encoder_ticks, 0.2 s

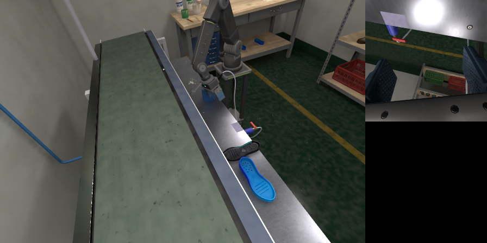R joints -30 21 125 -149 -48 -6, 234 262 156, -33 25 -91, 16 -94 -31, 93. Camera 566 1029 802, -11 -71 -70, -95 29 -14
1709,2285,3475,351,1502,1978,93

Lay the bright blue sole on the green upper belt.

1640,2328,3424,380,1546,1921,93
